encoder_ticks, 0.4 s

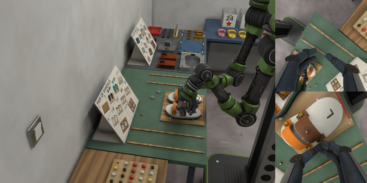R joints -48 15 96 -40 -99 -112, 454 93 91, 0 0 -100, -86 51 0, 0, tips 0 -7 144, 12 8 146, -12 3 146. L joints 8 3 139 -15 -104 -166, 437 300 230, 0 0 -100, 86 51 0, 23, tips 0 20 145, 12 -19 147, -12 -19 146. Torso joints 638. Base. Camera 452 1485 1139, 16 -81 -56, -98 -20 0
1500,2221,3138,1598,919,776,0,0,-7,144,12,8,146,-12,3,146,2141,2080,3633,1881,869,157,23,0,20,145,12,-19,147,-12,-19,146,638,0,0,2048

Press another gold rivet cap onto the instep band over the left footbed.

1501,2215,3124,1600,936,790,0,0,-4,143,12,4,145,-12,3,145,2141,2080,3633,1881,869,157,22,0,21,145,12,-19,147,-12,-19,146,638,0,0,2048
